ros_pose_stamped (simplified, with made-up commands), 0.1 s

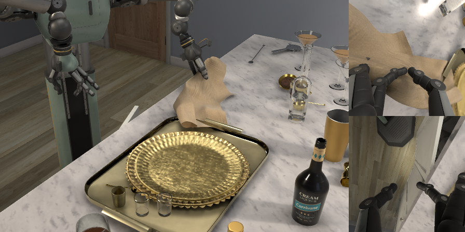R 418 -132 172, 0 -1 -100, 58 82 -1, 42, tips 0 -31 145, 23 103 129, 0 29 147, -23 99 132. L 396 459 98, 48 28 -83, 86 -32 39, 0, tips 0 11 143, 23 -78 145, 0 -6 143, -23 -77 145. Camera 1801 -417 861, -77 40 -50, 46 89 0
right_pose: {position: {x: 0.4183, y: -0.1316, z: 0.1719}, orientation: {x: -0.302, y: -0.953, z: 0.006, w: 0.000}}
right_gripper: {position: 0.0419}
right_thumb: {thumb_x: 0.0000, thumb_y: -0.0305, thumb_z: 0.1451}
right_index: {index_x: 0.0230, index_y: 0.1028, index_z: 0.1290}
right_middle: {middle_x: 0.0000, middle_y: 0.0291, middle_z: 0.1466}
right_ring: {ring_x: -0.0230, ring_y: 0.0991, ring_z: 0.1323}
left_pose: {position: {x: 0.3956, y: 0.4595, z: 0.0976}, orientation: {x: 0.759, y: 0.583, z: 0.289, w: 0.035}}
left_gripper: {position: 0.0000}
left_thumb: {thumb_x: 0.0000, thumb_y: 0.0112, thumb_z: 0.1429}
left_index: {index_x: 0.0230, index_y: -0.0782, index_z: 0.1451}
left_middle: {middle_x: 0.0000, middle_y: -0.0064, middle_z: 0.1432}
left_ring: {ring_x: -0.0230, ring_y: -0.0774, ring_z: 0.1448}

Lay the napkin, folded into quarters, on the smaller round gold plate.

right_pose: {position: {x: 0.4175, y: -0.1312, z: 0.1723}, orientation: {x: -0.302, y: -0.953, z: 0.006, w: 0.000}}
right_gripper: {position: 0.0420}
right_thumb: {thumb_x: 0.0000, thumb_y: -0.0305, thumb_z: 0.1450}
right_index: {index_x: 0.0230, index_y: 0.1025, index_z: 0.1291}
right_middle: {middle_x: 0.0000, middle_y: 0.0295, middle_z: 0.1468}
right_ring: {ring_x: -0.0230, ring_y: 0.1031, ring_z: 0.1284}
left_pose: {position: {x: 0.3732, y: 0.4940, z: 0.0880}, orientation: {x: 0.757, y: 0.603, z: 0.251, w: 0.026}}
left_thumb: {thumb_x: 0.0000, thumb_y: -0.0057, thumb_z: 0.1345}
left_index: {index_x: 0.0230, index_y: -0.0785, index_z: 0.1451}
left_middle: {middle_x: 0.0000, middle_y: 0.0170, middle_z: 0.1298}
left_ring: {ring_x: -0.0230, ring_y: -0.0775, ring_z: 0.1448}
